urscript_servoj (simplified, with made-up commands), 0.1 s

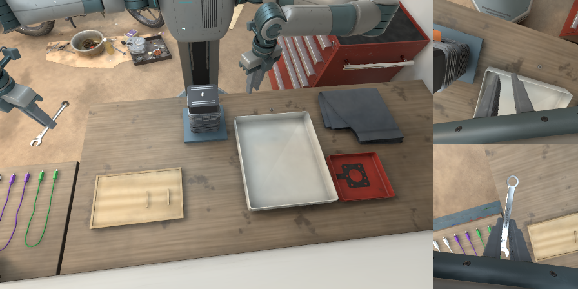R joints 107 68 -89 94 -83 106 -128, 558 -511 227, 0 0 -100, 42 91 0, 13. L joints 103 42 -86 129 -75 93 -68, 453 167 186, 0 -1 -100, -42 91 -1, 23. Torso joints 671. Base. Camera 973 -44 813, -43 7 -90, 12 99 2
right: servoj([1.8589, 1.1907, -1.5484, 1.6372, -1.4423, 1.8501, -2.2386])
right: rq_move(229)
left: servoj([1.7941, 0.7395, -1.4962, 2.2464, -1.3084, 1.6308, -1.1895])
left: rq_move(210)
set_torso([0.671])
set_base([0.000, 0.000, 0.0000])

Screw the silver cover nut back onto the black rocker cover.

right: servoj([1.8603, 1.1902, -1.5480, 1.6368, -1.4423, 1.8521, -2.2384])
right: rq_move(255)
left: servoj([1.7139, 0.9234, -1.5570, 2.3344, -1.4296, 1.6024, -1.1147])
